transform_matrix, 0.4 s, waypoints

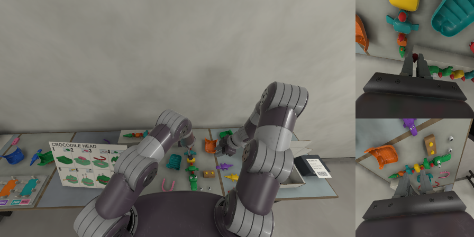R 381 -245 179, 10 37 -92, -97 22 -1, 29. L 491 -64 94, 44 3 -90, -5 100 1, 15. Base. Head -2 49. Camera 21 -5 900, 65 -2 -76, -4 -100 0
right matrix: -0.201 -0.975 0.096 0.381 -0.900 0.222 0.375 -0.245 -0.387 -0.011 -0.922 0.179; gripper: 0.029
left matrix: -0.896 -0.048 0.442 0.491 -0.038 0.999 0.031 -0.064 -0.443 0.011 -0.896 0.094; gripper: 0.015
base: 0.000 0.000 0.000
head: -0.038 0.859

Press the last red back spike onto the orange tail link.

right matrix: -0.204 -0.974 0.096 0.381 -0.900 0.225 0.374 -0.245 -0.386 -0.010 -0.923 0.178
left matrix: -0.883 -0.019 0.469 0.538 -0.024 1.000 -0.004 -0.106 -0.469 -0.015 -0.883 0.063; gripper: 0.000
